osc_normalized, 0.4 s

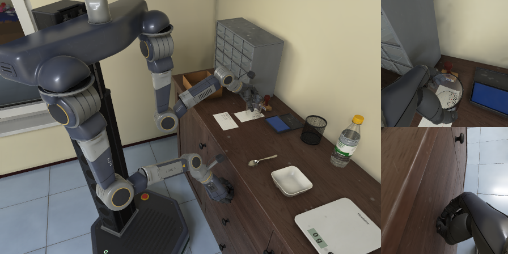R 437 112 88, 28 72 -64, 63 -64 -44, 16, tips 21 37 120, 18 64 124, 2 72 127, -13 65 122, -28 64 109. L 426 469 288, 51 -4 -86, -6 -100 0, 73, tips 15 -6 124, 21 -94 125, 4 -93 125, -13 -87 122, -27 -89 109. Camera 596 -612 987, -33 71 -62, 91 41 -1

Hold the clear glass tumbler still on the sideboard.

[-0.020, -0.029, 0.020, 0.000, 0.000, -0.001, -0.18, -0.042, -0.178, 0.025, 0.023, 0.084, 0.012, 0.013, 0.032, -0.005, 0.006, 0.067, 0.002, 0.000, 0.092, 0.001, -0.004, -0.005, 0.003, 0.000, 0.000, -0.001, -1.00, 0.001, 0.115, -0.012, 0.000, -0.073, -0.013, -0.001, -0.084, 0.001, 0.000, -0.107, 0.000, 0.000, -0.068, -0.031]
